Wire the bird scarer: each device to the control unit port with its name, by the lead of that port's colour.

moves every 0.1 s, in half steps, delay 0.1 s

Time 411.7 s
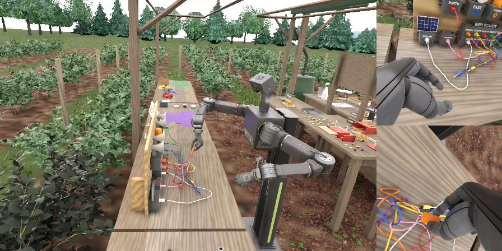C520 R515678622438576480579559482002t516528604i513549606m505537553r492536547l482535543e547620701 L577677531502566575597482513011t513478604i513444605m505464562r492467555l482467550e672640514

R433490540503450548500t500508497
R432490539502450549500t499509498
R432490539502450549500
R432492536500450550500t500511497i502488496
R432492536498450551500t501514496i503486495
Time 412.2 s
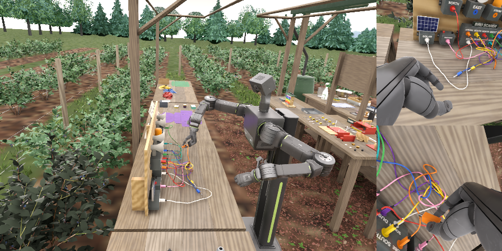C520 R501676628428554457558582507003t515528605i513549606m505537553r492536547l482535543e550621710 L577677531502566575597482513011t513478604i513444605m505464562r492467555l482467550e672640514

R431492534498452551500t501516494i503484493
R430494533497454550500t501518493i503482492
R432494529497458550500t501519492i503480491e514518529
R435494526496464545500t501520492i503479491
R443496520497470540500
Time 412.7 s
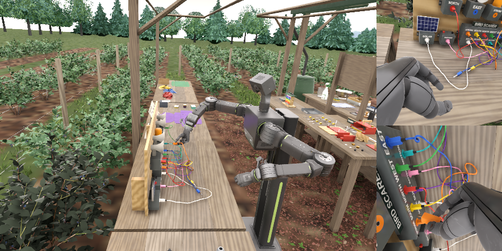C520 R485674633432527432520596519002t515529604i513548606m505537553r492536547l482535543e553625716 L577677531502566575597482513011t513478604i513444605m505464562r492467555l482467550e672640514

R449498516497478532500
R460498510497486522500
R471500504498492514500t501517494i503482492
R481498502498496507500t501515494i503484493
R489498498t500509497i501490496
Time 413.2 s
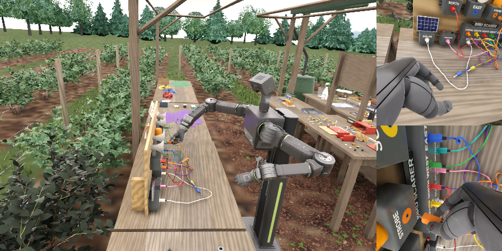C520 R478673635436517425504598519002t515528604i514548606m505537553r492536547l482535543e553628717 L577677531502566575597482513011t513478604i513444605m505464562r492467555l482467550e672640514

hold
hold
hold
hold
hold
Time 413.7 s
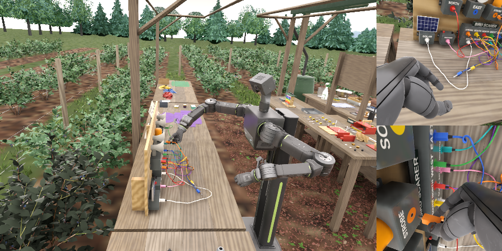C520 R476673634436516424503598518003t513528604i513549606m505537553r492536547l482535543e553628716 L577677531502566575597482513011t513478604i513444605m505464562r492467555l482467550e672640514

hold
R494500499499500498500e494484489 Le499498498
R486502498e488470477
R485500496e486452471
R488500497e488442467 Le500502500
R492500499500502500500e492450473
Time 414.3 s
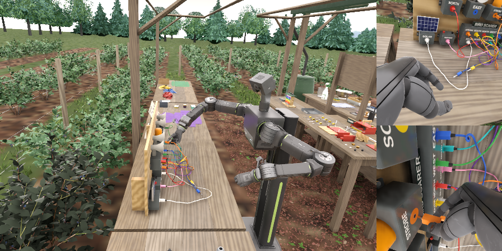C520 R474674633437516424504598517003t513528604i513549606m505537553r492536547l482535543e551622713 L577677531502566575598482513011t513478604i513444605m505464562r492467555l482467550e672639514

R494500502
R494498502502510499500
R494496502502520499500
R496496501502530499500
R497498500500534500500
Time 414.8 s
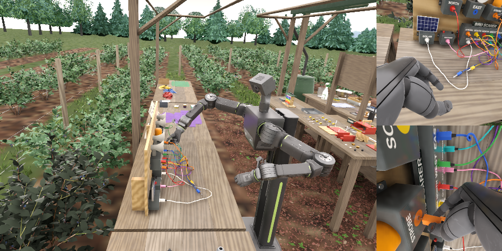C520 R473674633431517430506598518002t512528604i513549606m505537553r492536547l482535543e550617708 L577677531502566575598482513011t513478604i513444605m505464562r492467555l482467550e672640514

R496498501500526500500t503511497i502488496
Rt504513496i503485495
R497498502t504515495i503483494
Rt504517494i503481492
Rt503519493i503478490
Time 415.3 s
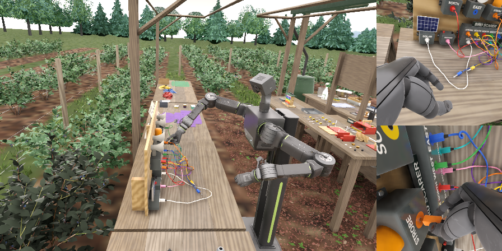C520 R472674633423517438508598517002t512529604i514549606m505537553r492536547l482535543e550615706 L577677531502566575598482513011t513478604i513444605m505464562r492467555l482467550e672640514

Rt503520492i503477489
hold
Rt504523490i504475487
R494496502500502497500t505526488i505472485
R490496503501502494500
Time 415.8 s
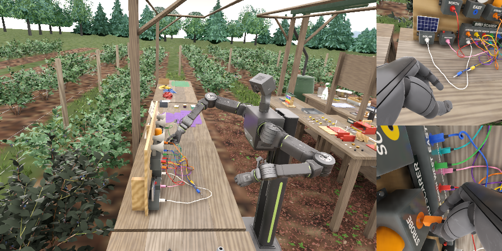C520 R472674634423517438508598517001t510529604i513548606m505537553r492536547l482535543e550615706 L577677531502566575598482513011t513478604i513444605m505464562r492467555l482467550e672640514

R486494501501502492500i506471485
R483494500500502490500t506526488
R480494500500502490500
R479494498500502490500
R477496500498502491500e492504483
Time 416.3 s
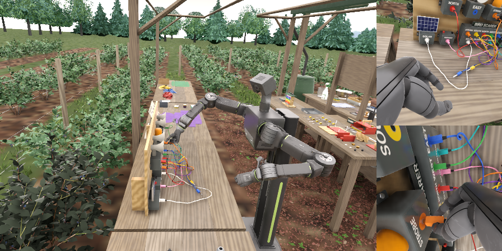C520 R471673634424524439516597518000t506532602i513550606m505537553r492536547l482535543e549615704 L578677531502566575598482513011t513478604i513444605m505464562r492467555l482467550e672640514

R478498501e494502485
hold
R483500500
hold
hold
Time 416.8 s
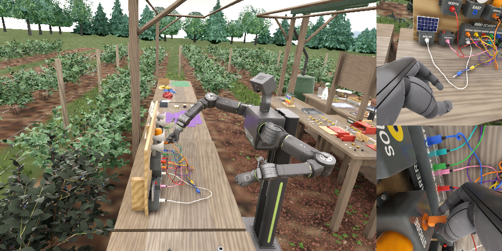C520 R470673634424525440518597517000t504533602i513550606m505537553r492536547l482535543e549615703 L578676531502566575598482513011t513478604i513444605m505464562r492467555l482467550e672640514

R483500500
hold
R482500499
R482498496
R480496497
hold
R482496499
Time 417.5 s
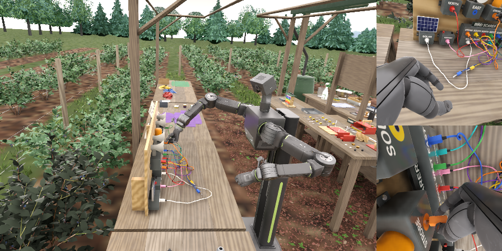C520 R469673634424525440518597517000t503535601i513551607m505537553r492536547l482535543e548615703 L578676531502566575598482513011t513478604i513444605m505464562r492467555l482467550e672640514

R483498500
Ri507468483
R482500499
R483500498
hold
